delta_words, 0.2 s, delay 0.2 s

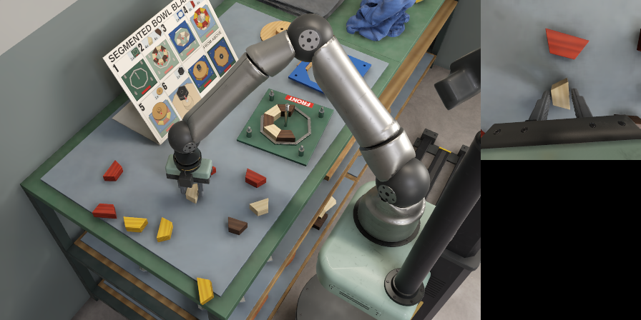R -138 1128 756, 0 100 0, 99 0 -17, 38. Camera 1162, -1 80 61, 100 1 0

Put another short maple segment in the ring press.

R up 7 close 20
